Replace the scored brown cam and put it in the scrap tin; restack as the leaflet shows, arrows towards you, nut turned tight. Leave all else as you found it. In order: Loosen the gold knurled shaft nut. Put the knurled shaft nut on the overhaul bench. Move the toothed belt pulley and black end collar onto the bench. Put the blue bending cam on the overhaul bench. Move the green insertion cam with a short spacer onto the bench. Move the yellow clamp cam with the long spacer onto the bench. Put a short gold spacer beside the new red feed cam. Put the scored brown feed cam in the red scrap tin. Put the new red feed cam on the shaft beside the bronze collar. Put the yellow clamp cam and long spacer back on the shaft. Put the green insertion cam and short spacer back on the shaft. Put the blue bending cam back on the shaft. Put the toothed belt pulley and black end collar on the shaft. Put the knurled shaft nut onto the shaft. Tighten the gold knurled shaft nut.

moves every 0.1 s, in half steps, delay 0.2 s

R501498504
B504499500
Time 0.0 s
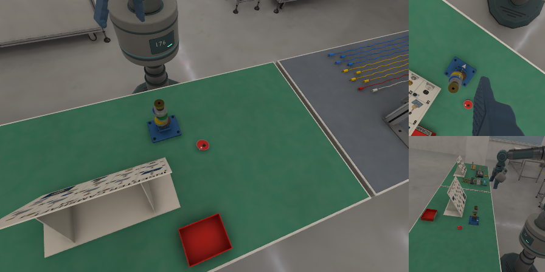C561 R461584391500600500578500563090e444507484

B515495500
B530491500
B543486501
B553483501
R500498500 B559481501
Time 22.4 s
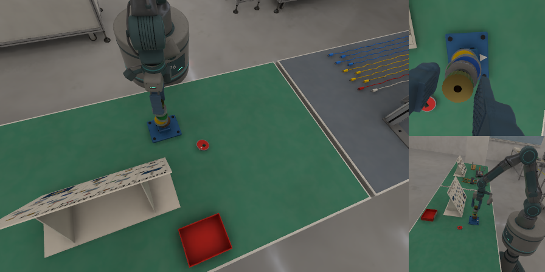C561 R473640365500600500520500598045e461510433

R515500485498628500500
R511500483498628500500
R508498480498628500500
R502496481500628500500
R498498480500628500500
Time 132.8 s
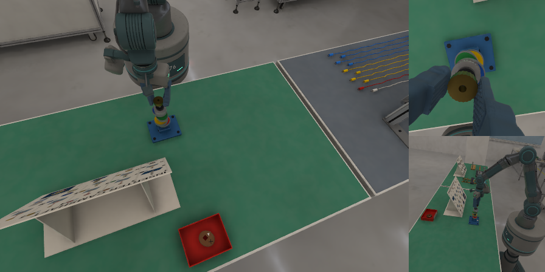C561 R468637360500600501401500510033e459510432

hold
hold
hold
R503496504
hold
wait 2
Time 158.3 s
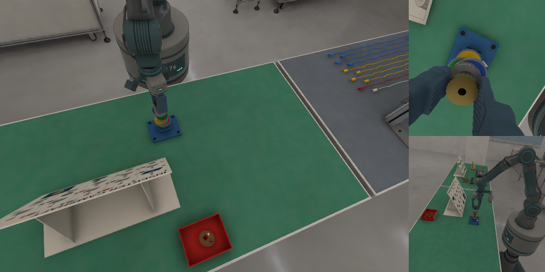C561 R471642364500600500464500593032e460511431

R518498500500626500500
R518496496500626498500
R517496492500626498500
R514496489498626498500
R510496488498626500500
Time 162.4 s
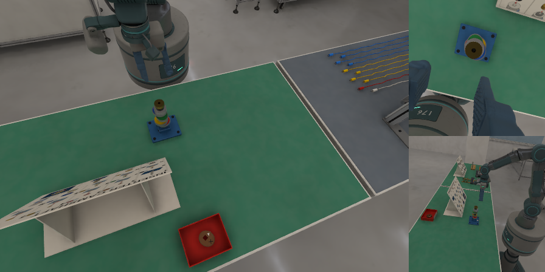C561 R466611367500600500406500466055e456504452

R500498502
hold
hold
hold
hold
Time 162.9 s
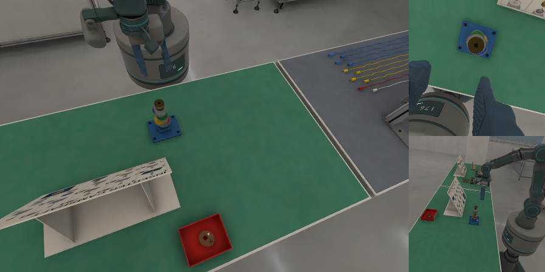C561 R466610368500600500406500466055e456504452

hold
hold
hold
hold
hold
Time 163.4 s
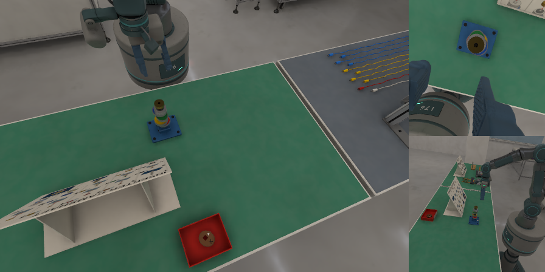C561 R466610368500600500406500466055e456504452

hold
hold
hold
hold
hold
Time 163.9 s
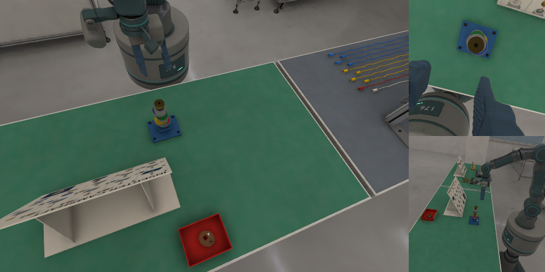C561 R466610368500600500406500466055e456504452

done
